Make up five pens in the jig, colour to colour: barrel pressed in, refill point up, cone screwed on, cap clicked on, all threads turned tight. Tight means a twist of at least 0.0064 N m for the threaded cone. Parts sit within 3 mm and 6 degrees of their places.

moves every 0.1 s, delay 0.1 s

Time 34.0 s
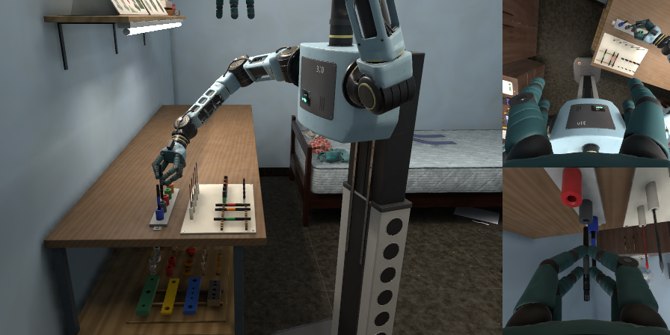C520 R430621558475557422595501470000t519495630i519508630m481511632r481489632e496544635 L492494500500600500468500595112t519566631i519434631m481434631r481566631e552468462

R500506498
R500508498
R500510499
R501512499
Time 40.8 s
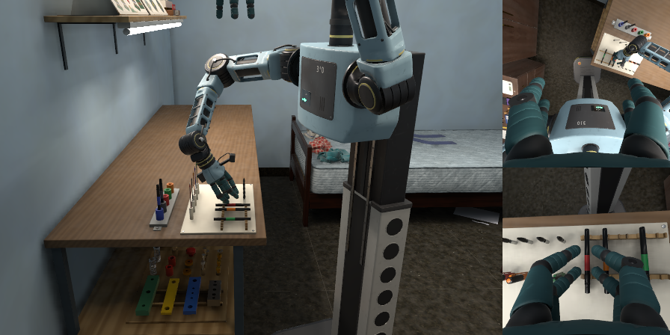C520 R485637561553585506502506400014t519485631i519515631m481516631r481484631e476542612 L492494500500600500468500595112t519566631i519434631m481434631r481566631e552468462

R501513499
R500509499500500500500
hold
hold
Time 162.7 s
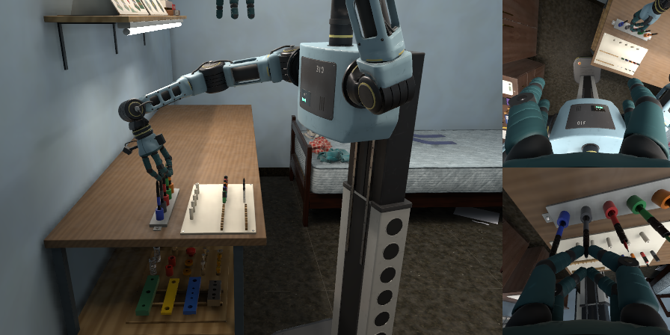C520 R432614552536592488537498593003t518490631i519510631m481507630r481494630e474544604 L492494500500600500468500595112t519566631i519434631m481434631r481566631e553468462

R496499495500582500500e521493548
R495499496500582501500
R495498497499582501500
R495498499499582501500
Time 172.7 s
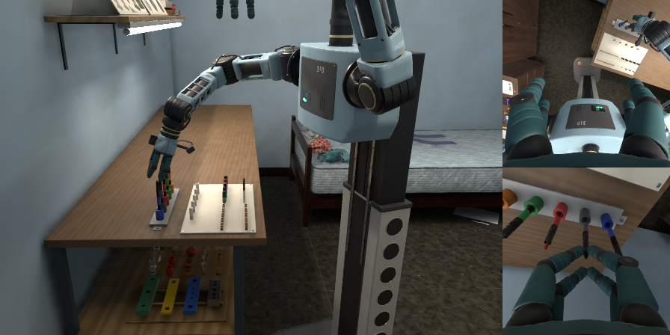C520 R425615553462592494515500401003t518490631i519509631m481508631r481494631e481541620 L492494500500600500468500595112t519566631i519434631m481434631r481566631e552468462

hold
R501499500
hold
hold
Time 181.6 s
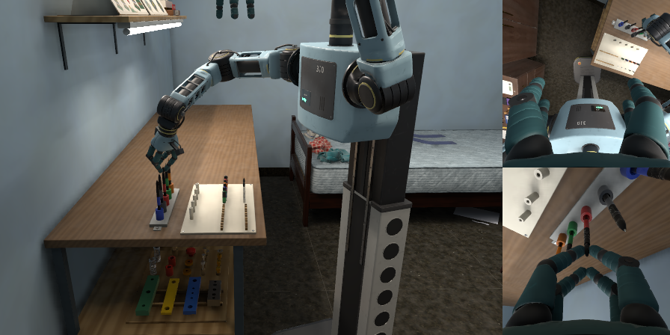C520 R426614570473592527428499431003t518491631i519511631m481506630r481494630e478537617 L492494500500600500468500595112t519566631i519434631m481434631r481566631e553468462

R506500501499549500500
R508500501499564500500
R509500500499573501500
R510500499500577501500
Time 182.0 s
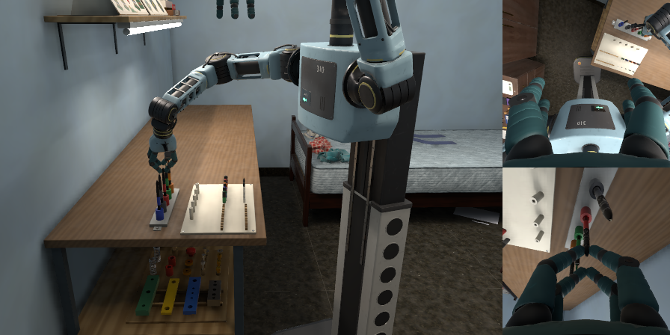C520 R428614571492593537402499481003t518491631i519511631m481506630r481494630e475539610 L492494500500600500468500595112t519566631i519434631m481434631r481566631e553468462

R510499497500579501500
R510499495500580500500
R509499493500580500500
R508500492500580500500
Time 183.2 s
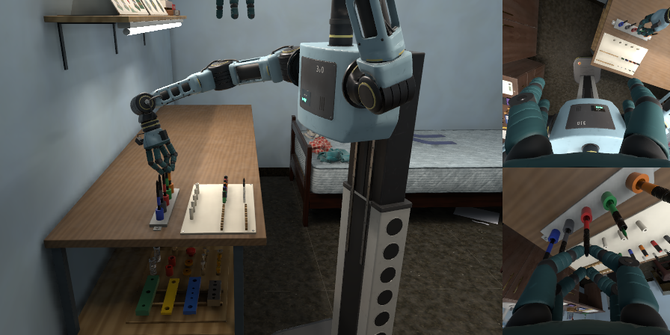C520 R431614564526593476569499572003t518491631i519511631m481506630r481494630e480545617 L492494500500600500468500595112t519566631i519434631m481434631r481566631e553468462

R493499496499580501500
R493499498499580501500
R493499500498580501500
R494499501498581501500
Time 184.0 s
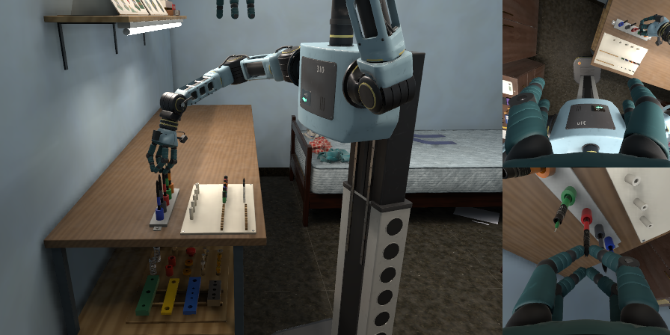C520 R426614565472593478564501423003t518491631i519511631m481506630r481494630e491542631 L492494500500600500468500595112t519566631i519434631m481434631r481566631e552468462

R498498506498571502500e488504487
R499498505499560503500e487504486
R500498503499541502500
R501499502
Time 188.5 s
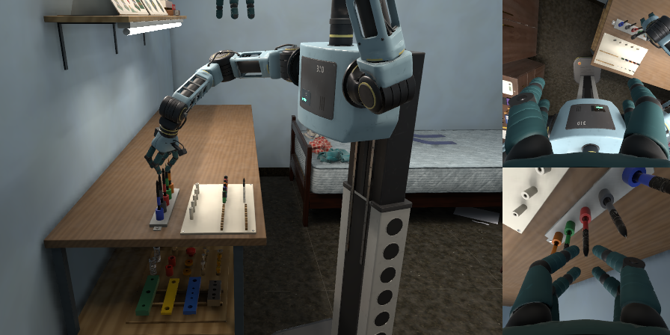C520 R426614569469592524438499422017t518483632i519516631m481517631r481483631e479537618 L492494500500600500468500595112t519566631i519434631m481434631r481566631e553468462

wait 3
Rt500506499i500495500m500495500r500505500
hold
R501500499t500506500i500495500
Rt500505500i500495500m500495500r500505500
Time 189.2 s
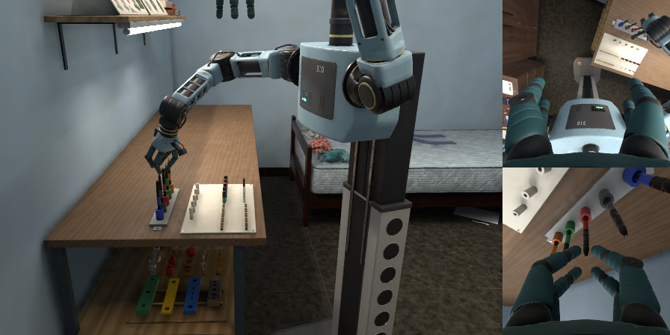C520 R426614569469592524438499422009t518488631i519513631m481513631r481487631e479537618 L492494500500600500468500595112t519566631i519434631m481434631r481566631e553468462

Rt500505500i500495500m500495500r500505500
Rt501500500i500495500m500495500r500505500
Rt500499500i500500499m500495500r500505500
Rt500502499i500497499m500499500r500501500
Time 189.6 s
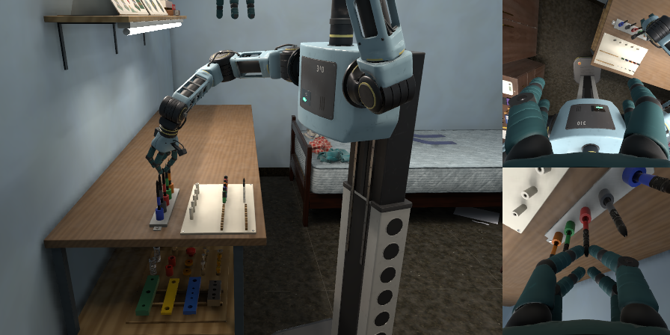C520 R426614569469592524438499422005t519490632i519510632m481508631r481492631e479537618 L492494500500600500468500595112t519566631i519434631m481434631r481566631e553468462

Rt500507498i500493497m500495498r500505498
Ri500492497m500495497r500505497
R502499500500508500500
R503499501500521500500i500492497
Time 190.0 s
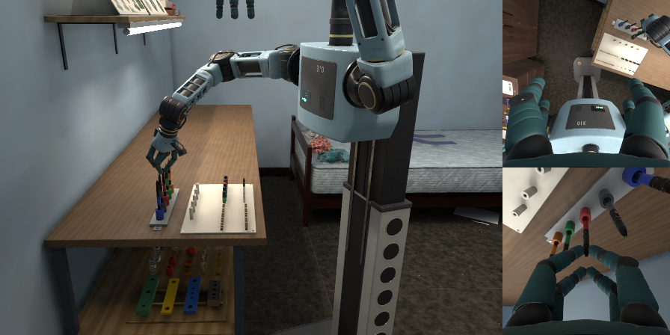C520 R426614569470592524437499422003t518491631i519510631m481506631r481494631e479537618 L492494500500600500468500595112t519566631i519434631m481434631r481566631e553468462

R504499502500540500500e489502480
R506499502500557500500e486503473
R508499502500570500500
R509499500500577501500
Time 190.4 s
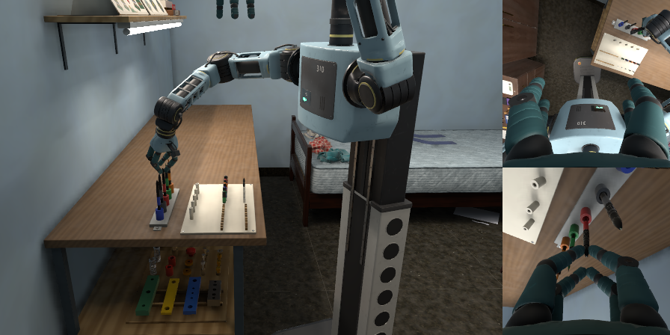C520 R427614570482593533412499453003t519491631i519510631m481506630r481494630e476538611 L492494500500600500468500595112t519566631i519434631m481434631r481566631e553468462

R509499499500580500500
R509500498500581500500
R509499497500581500500
R509500495501581500500
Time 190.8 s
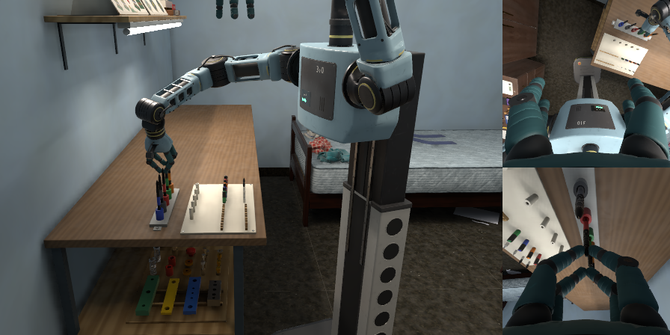C520 R430614570512593535406500534003t519491631i519510631m481506630r481494630e473542604 L492494500500600500468500595112t519566631i519434631m481434631r481566631e553468462

R507500494501581500500
R506500493501581500500
R504500492500581500500
R502499492500581500500
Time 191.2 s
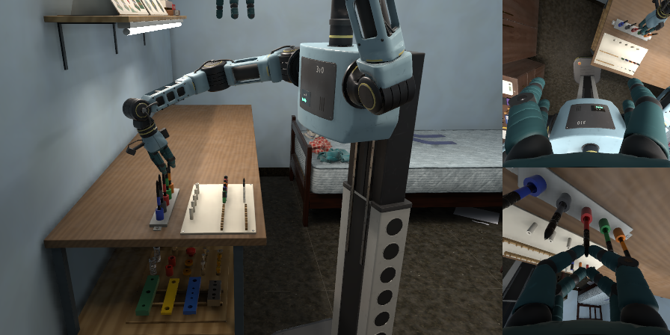C520 R432614568535593514464499593003t519491631i519510631m481506630r481494630e474545604 L492494500500600500468500595112t519566631i519434631m481434631r481566631e553468462

R501499492500581500500
R499499493500581500500e517499536
R498499494500581500500
R496499494499581500500
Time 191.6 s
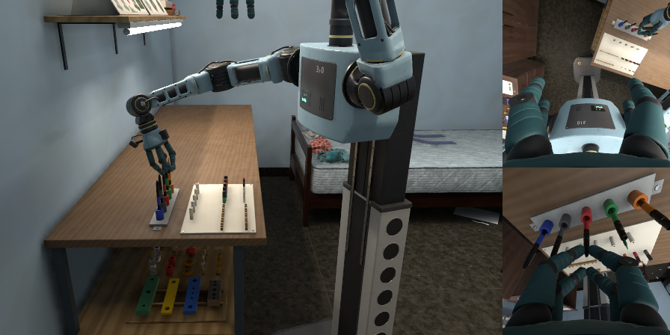C520 R432614565533593483547499588003t519491631i519510631m481506630r481494630e478545615 L492494500500600500468500595112t519566631i519434631m481434631r481566631e553468462

R495499495499582500500
R494499497499582500500
R494499498499582500500
R495499499498581500500
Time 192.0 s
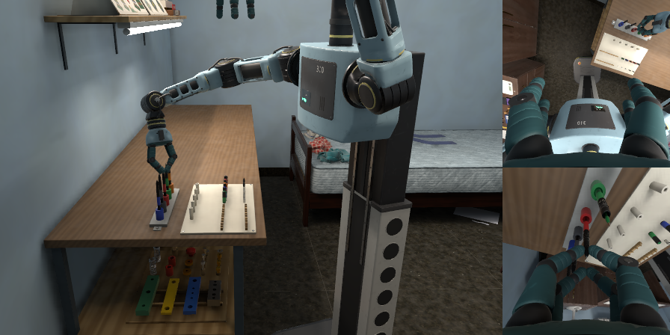C520 R429614563508593465597500522003t519491631i519510631m481506630r481494630e487543627 L492494500500600500468500595112t519566631i519434631m481434631r481566631e553468462

R495499501498581501500
R495499502498581501500
R496499503498581501500e503495504
R497499504498582501500e495500495
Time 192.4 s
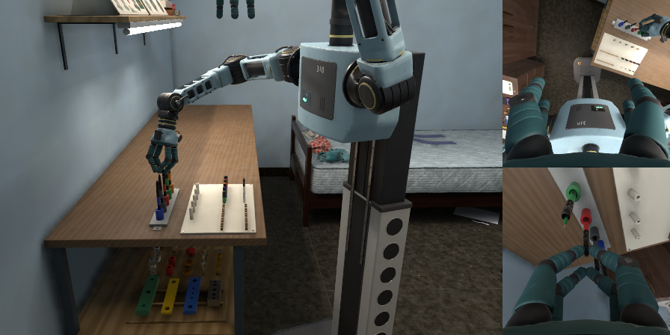C520 R427614564478593471581501442003t519491631i519510631m481506630r481494630e491542632 L492494500500600500468500595112t519566631i519434631m481434631r481566631e552468462

R497498504498577501500e489502489
R498498504498568502500
R499499503499552502500
R500499502
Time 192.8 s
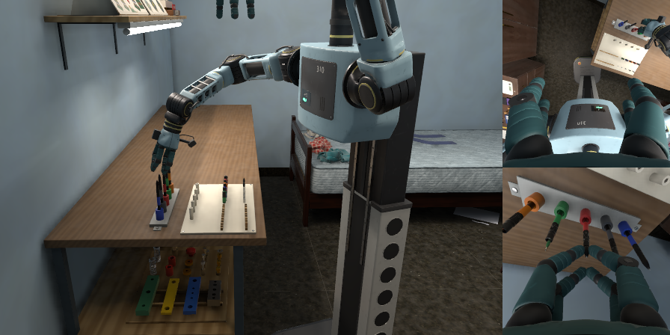C520 R425614566463593493517500401003t519491631i519510631m481506630r481494630e488542629 L492494500500600500468500595112t519566631i519434631m481434631r481566631e552468462

R501499501500516501500
hold
R501499500
R501499500500501500500
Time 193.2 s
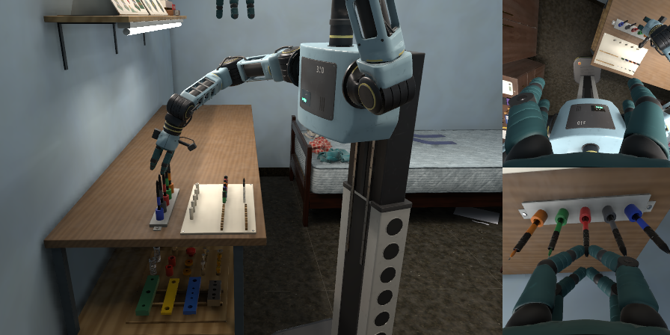C520 R425614567461592501497500400003t519491631i519510631m481506630r481494630e487543628 L492494500500600500468500595112t519566631i519434631m481434631r481566631e552468462

hold
R501499499500499500500t500503499i501496499m500498499r500502499
R501499499500496500500t499500500i500501500m500499500r500499500
R501499498500487500500t500498500i500502500m500502500r500498500
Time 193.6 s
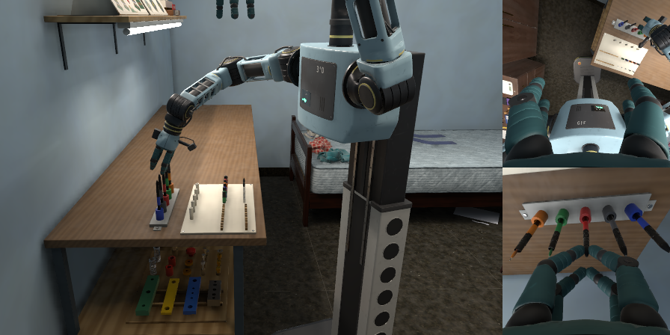C520 R425614567461592501497500400004t519491632i519511632m481507630r481493630e487543628 L492494500500600500468500595112t519566631i519434631m481434631r481566631e552468462

R501499497500474500500t500496500i500504500m500504500r500496500
R502500495500458500500t500492499i500507499m500508500r500493500
R503499494500442500500i500505499m500508500r500493500
R505499494500430500500t500496500r500494501
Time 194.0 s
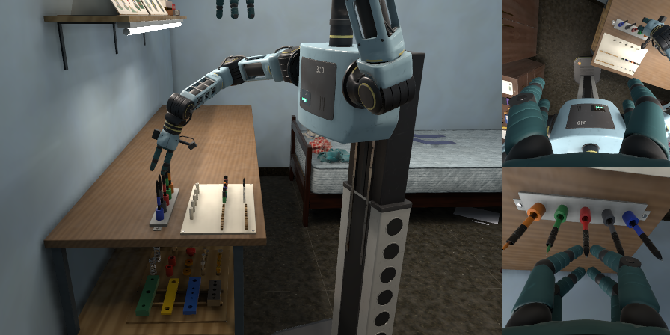C520 R425614566463592490525500403014t518485631i519516631m481511630r481488630e490542631 L492494500500600500468500595112t519566631i519434631m481434631r481566631e552468462

R506498494500424500500i500501500m500504501
R506498495500421501500i500499500
R507498495500419501500t500501500i500499500r500499500
R507498496499419501500e483503482
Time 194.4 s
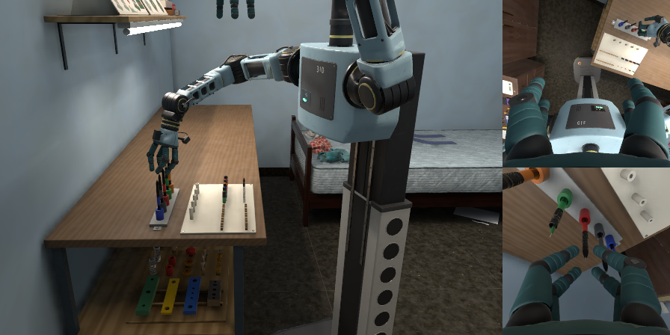C520 R427614564481593469585500448018t518483631i519517631m481516631r481484631e491542631 L492494500500600500468500595112t519566631i519434631m481434631r481566631e552468462

R508498497499418500500
R509498499499418500500
R509498500499418500500
R509498502499419500500
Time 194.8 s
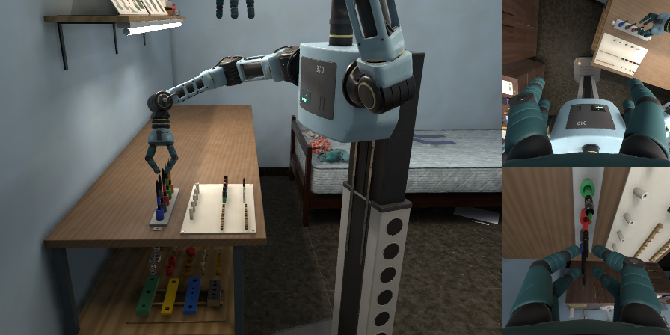C520 R430614564512593465595499530017t518483631i519517631m481517631r481484631e484544623 L492494500500600500468500595112t519566631i519434631m481434631r481566631e553468462

R508498504499419500500
R506498505500419499500
R505498506501419499500
R503499506501419500500
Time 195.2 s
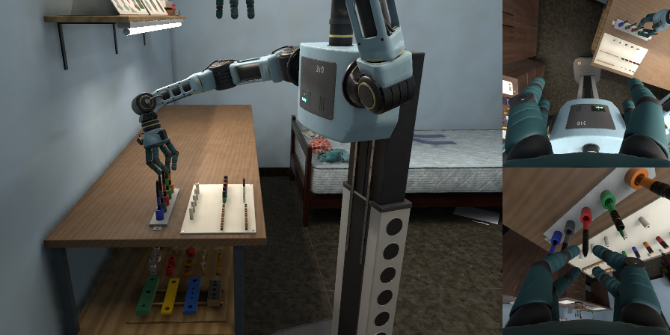C520 R432614565534593485540500592017t518484631i519517631m481517631r481484631e476545610 L492494500500600500468500595112t519566631i519434631m481434631r481566631e553468462

R501499507501419500500
R500499507501419500500e490491478
R498498507501419500500e493490486
R496498506501419500500
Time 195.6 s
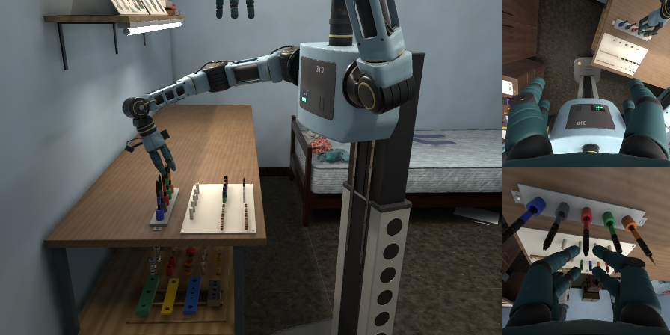C520 R432614568533593516458499591017t518484631i519517631m481517631r481484631e473543603 L492494500500600500468500595112t519566631i519434631m481434631r481566631e553468462

R495498505501419500500
R494499503501420500500
R494499502501420500500
R494499500501420499500
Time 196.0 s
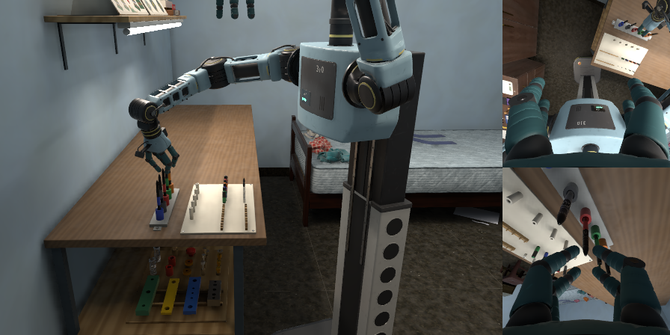C520 R430614570509593536404498528017t518484631i519517631m481517631r481484631e474540606 L492494500500600500468500595112t519566631i519434631m481434631r481566631e553468462

R494499498501419499500
R495499497501424500500
R496499496501434500500
R498499496501450500500
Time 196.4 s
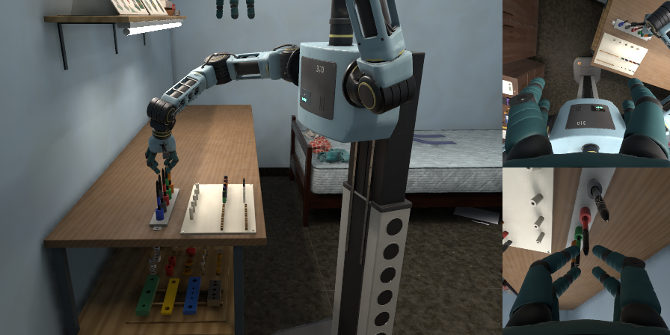C520 R426614570479592532414499448017t518484631i519517631m481517631r481484631e477538614 L492494500500600500468500595112t519566631i519434631m481434631r481566631e553468462

hold
R501499498500485500500
R501499499
hold
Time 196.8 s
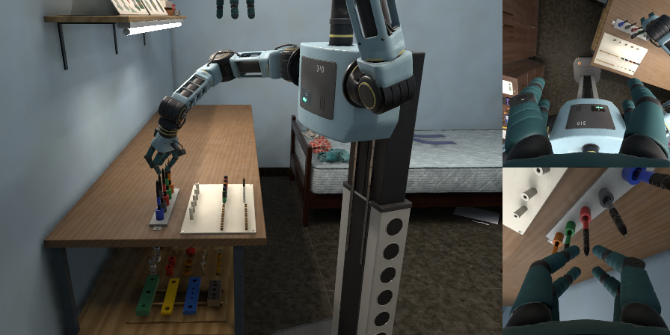C520 R426614569470592524437499422017t518484631i519517631m481517631r481484631e479537618 L492494500500600500468500595112t519566631i519434631m481434631r481566631e553468462

hold
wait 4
Rt500506500i500495500m500494500r500505500
hold
R501500499t500506500m500494500r500505500
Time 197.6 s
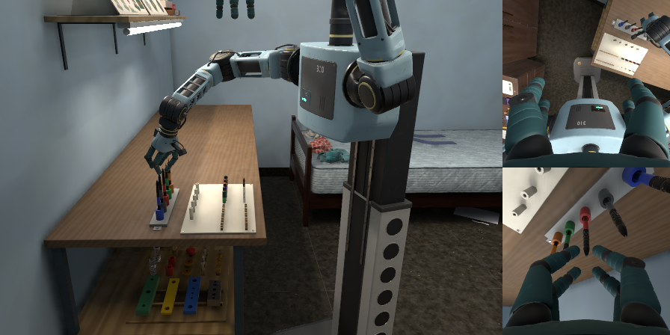C520 R426614569469592523438499422012t518486631i519515631m481515631r481485631e479537618 L492494500500600500468500595112t519566631i519434631m481434631r481566631e553468462

Rt500506500i500495500m500494500r500505500
Rt500506500i500495500m500494500r500505500
Rt500500499i500498500m500494500r500505500
Ri500500499r500505500
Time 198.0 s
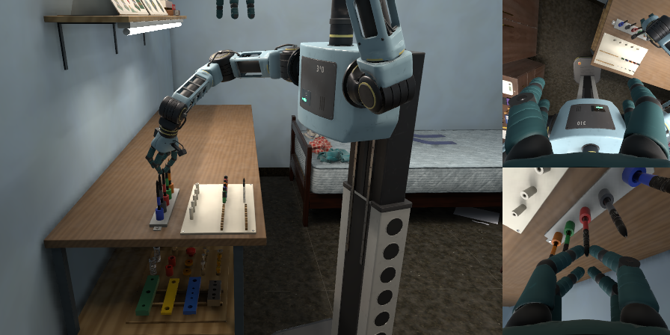C520 R426614569469592523438499422004t518491632i519511632m481508632r481491631e479537618 L492494500500600500468500595112t519566631i519434631m481434631r481566631e553468462

Rt500505498i500495498m500496498r500503499
Rt500507498i500494497m500495497r500504497
Ri500494498
R502499500500508500500r500504498
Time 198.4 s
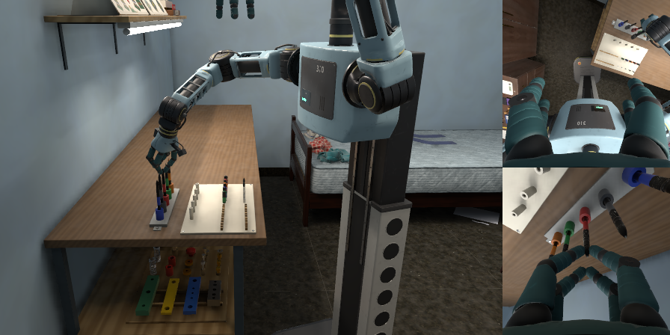C520 R426614569469592523438499422003t518492631i519511631m481506631r481493631e479537618 L492494500500600500468500595112t519566631i519434631m481434631r481566631e553468462

R503499501500521500500
R505499501500540500500i500493498
R506499502500557501500
R508499501500570501500e485507468
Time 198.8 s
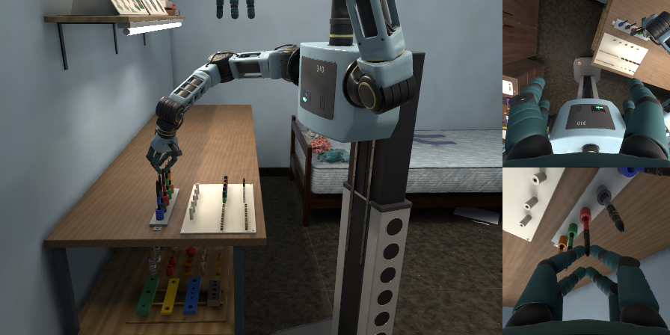C520 R427614570478592531416499446003t518492631i519512631m481505631r481493631e477538614 L492494500500600500468500595112t519566631i519434631m481434631r481566631e553468462

R509500500501577501500e487507468
R509499499501580501500
R509499498501581501500
R509499496501581501500
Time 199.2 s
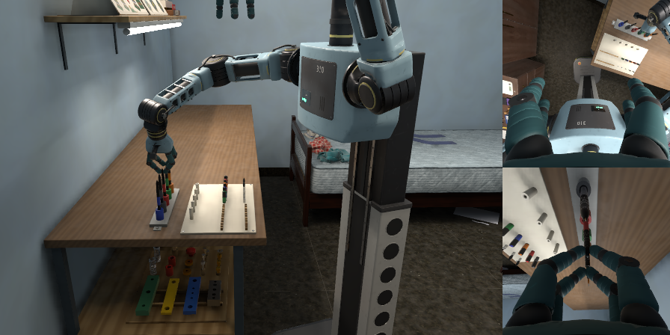C520 R429614570508592538403498524003t518492631i519512632m481506631r481493631e473541605 L492494500500600500468500595112t519566631i519434631m481434631r481566631e553468462

R508499495501581501500
R507499494501581501500
R505499493500581501500
R504500492500581501500
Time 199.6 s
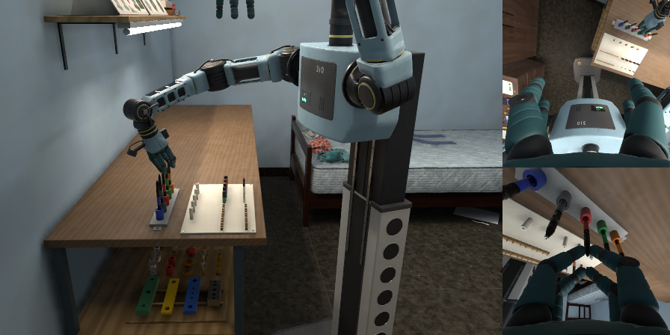C520 R432614568533592519455498589003t518492631i519512632m481506631r481493631e473544602 L492494500500600500468500595112t519566631i519434631m481434631r481566631e553468462

R502500492500581501500
R500500493500581501500
R498499493500581500500
R497499493500581500500e520498539
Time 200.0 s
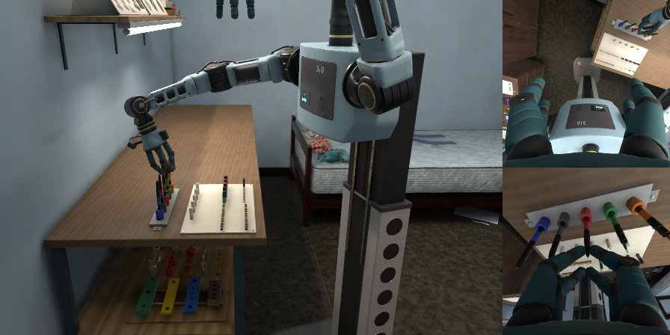C520 R432614565535593488537498593003t518492631i519512632m481506631r481493631e477546611 L492494500500600500468500595112t519566631i519434631m481434631r481566631e553468462

R496499494500581500500e523495541
R495499495500581501500e525492541
R495499497499582501500
R495499498499582501500t500504499i500492497
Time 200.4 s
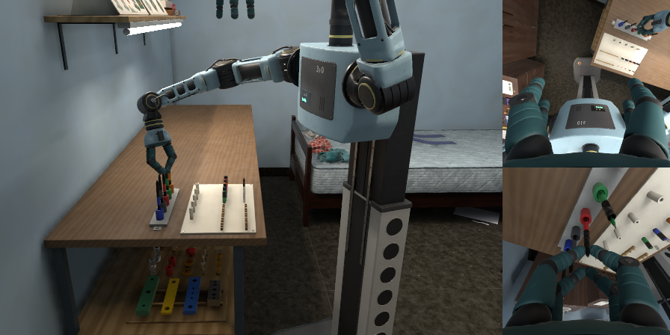C520 R429615563513594467594498533003t518492631i519512632m481506631r481493631e484544623 L492494500500600500468500595112t519566631i519434631m481434631r481566631e553468462

R495499500499582501500
R495499501499581501500
R495499502498581501500
R496499503498581502500
